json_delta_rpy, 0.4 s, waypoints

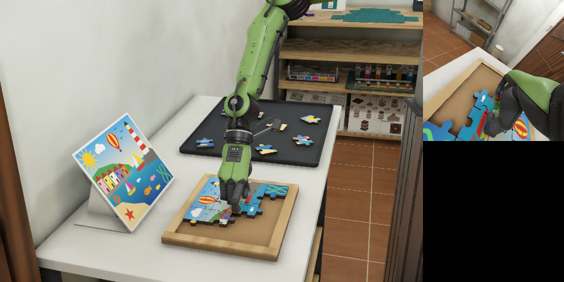R 232 -594 28, 2 4 -100, 97 -23 1, 31, tips 16 15 108, 16 79 108, 7 43 74, -10 40 66. Base. Camera 1215 -583 623, -91 -7 -40, -6 100 -3

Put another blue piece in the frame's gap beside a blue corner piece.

{"arm": {"position": {"x": -4.7, "y": -17.9, "z": 12.5}, "rotation": {"roll": 1.0, "pitch": 2.8, "yaw": -3.0}, "thumb": {"thumb_x": -0.4, "thumb_y": 0.3, "thumb_z": 0.2}, "index": {"index_x": 0.3, "index_y": -0.6, "index_z": 0.1}, "middle": {"middle_x": 0.0, "middle_y": 0.0, "middle_z": 0.2}, "ring": {"ring_x": 0.0, "ring_y": 0.1, "ring_z": -0.1}}}
